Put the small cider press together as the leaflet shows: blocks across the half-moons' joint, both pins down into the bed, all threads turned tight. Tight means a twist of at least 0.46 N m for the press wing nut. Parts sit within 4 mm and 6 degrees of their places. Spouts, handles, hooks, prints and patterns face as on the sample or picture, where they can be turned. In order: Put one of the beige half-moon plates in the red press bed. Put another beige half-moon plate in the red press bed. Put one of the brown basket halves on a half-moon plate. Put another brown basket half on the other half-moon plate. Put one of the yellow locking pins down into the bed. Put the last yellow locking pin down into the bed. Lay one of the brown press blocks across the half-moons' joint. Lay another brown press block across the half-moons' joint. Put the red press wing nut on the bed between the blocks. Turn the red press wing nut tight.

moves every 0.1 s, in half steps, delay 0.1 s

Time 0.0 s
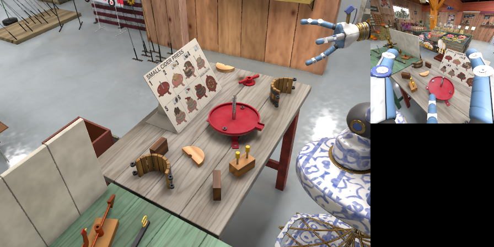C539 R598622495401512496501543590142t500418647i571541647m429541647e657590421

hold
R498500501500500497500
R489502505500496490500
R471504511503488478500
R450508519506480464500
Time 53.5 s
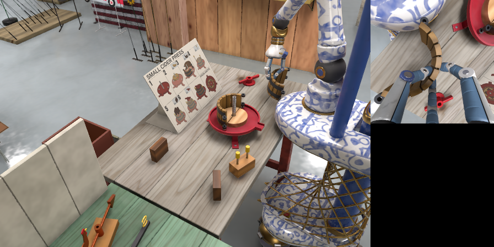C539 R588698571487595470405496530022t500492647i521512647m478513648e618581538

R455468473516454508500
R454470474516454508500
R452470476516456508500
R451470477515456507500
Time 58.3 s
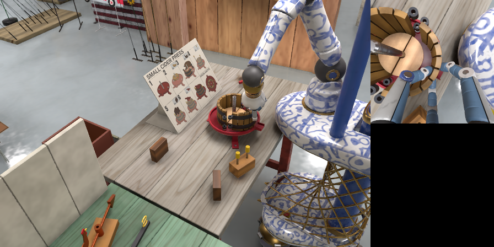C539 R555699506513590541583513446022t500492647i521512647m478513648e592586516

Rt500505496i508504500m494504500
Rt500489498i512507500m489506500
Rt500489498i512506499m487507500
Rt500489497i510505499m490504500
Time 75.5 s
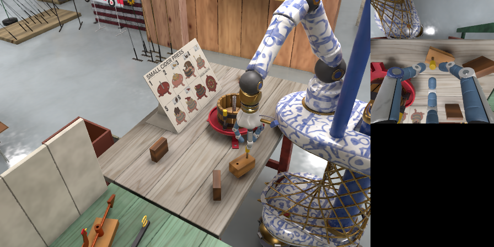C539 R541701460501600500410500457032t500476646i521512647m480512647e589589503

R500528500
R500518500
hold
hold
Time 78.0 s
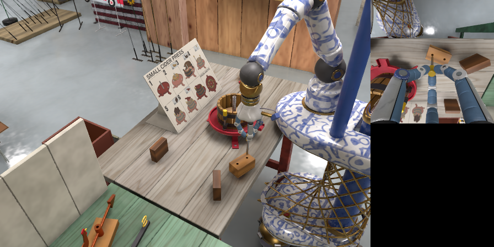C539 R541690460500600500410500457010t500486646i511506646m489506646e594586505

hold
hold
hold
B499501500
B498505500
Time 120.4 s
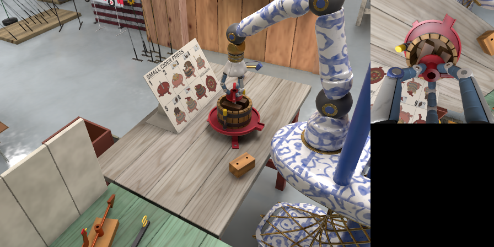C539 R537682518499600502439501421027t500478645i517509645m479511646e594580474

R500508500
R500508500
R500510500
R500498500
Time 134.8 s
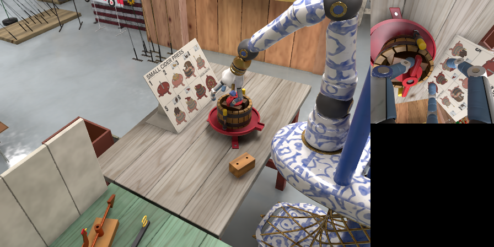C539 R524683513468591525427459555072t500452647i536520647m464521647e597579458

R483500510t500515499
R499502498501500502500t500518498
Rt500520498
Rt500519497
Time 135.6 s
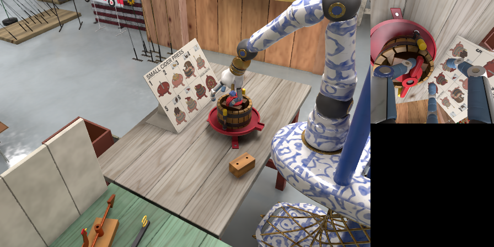C539 R525683513469592525426460555069t500455647i536520647m464521647e597579458

R504494499503502508500t500518497e524496502
R513494498503502508500t500519496
R518486497
R519472499502502503500
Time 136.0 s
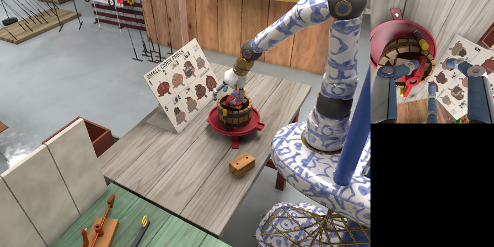C539 R527682512465590526429456555062t500466646i536520647m464521647e602578456

R514450502t500507498
R510436503t500493502
R504428509t500486503
R501430512t500487503
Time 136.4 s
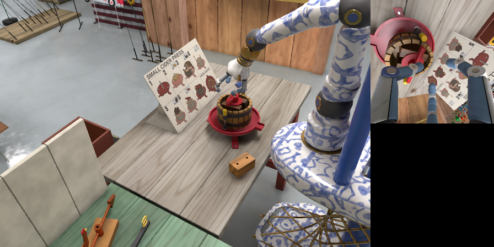C539 R529668513464589527430455555062t500466645i536520647m464521647e605579444

R501442512t500492501
R499460508
R498480504
hold
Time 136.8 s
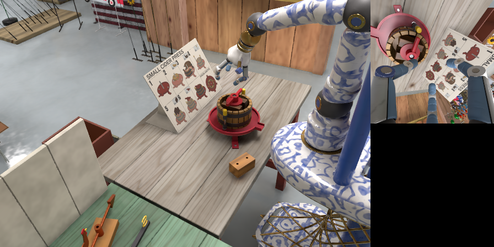C539 R529659515464589527430455555068t500458647i536520647m464521647e606580442

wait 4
R500502500
hold
hold
hold
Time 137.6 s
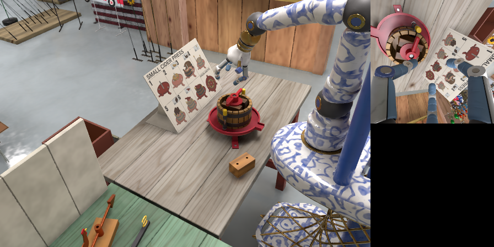C539 R529659515464589527430455555068t500458647i536520647m464521647e606580442

hold
hold
hold
hold
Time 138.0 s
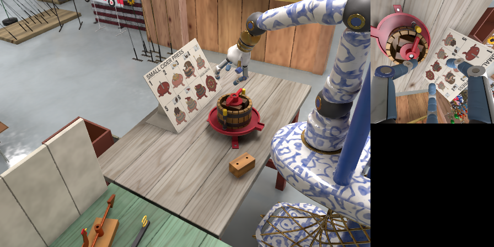C539 R529659515464589527430455555068t500458647i536520647m464521647e606580442

hold
hold
hold
hold
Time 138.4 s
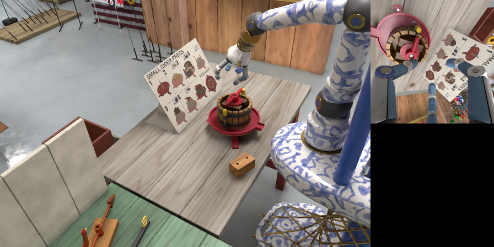C539 R529659515464589527430455555068t500458647i536520647m464521647e606580442

done
